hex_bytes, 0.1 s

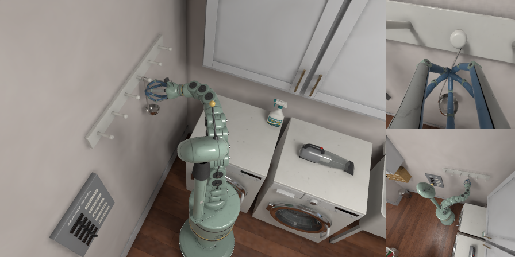R -237 1227 1043, -91 33 25, 41 69 60, 0, tips 0 -9 188, 8 -3 188, 1 1 183, -4 6 186, -10 -3 188. Camera 1840, 1 84 55, 100 -1 0

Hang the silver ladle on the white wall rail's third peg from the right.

800800800800800800FFF8067788408817EC83A85A8608477A08B387A7407C0867
